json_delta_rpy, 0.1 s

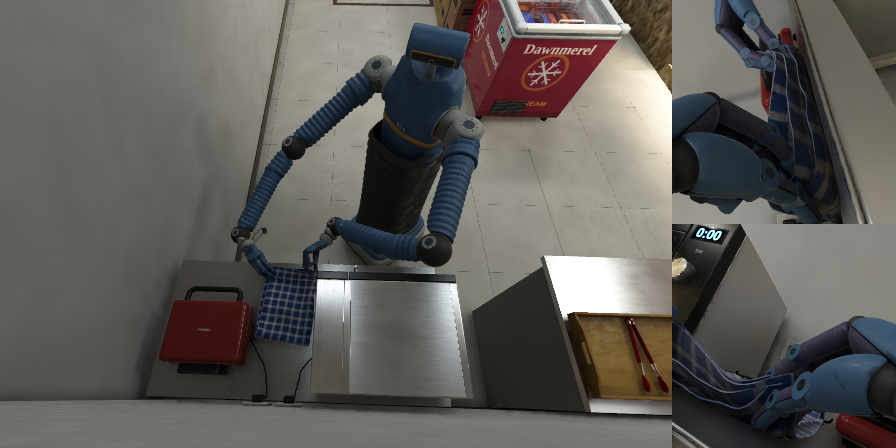R 916 85 929, -11 85 -51, 27 52 81, 3, tips 14 29 144, 25 46 144, 6 48 143, -11 43 138. L 787 205 936, 60 68 -42, -80 53 -28, 8, tips 11 -12 144, 21 -38 138, 5 -32 137, -10 -35 58. Camera 1007 640 2267, -30 -37 -88, -77 64 0

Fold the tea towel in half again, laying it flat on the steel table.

{"right": {"position": {"x": 0.6, "y": 0.0, "z": 0.0}, "grip": 0.00, "thumb": {"thumb_x": 0.1, "thumb_y": -1.2, "thumb_z": 0.1}, "index": {"index_x": 0.5, "index_y": 1.0, "index_z": 0.5}}, "left": {"grip": 0.00}}
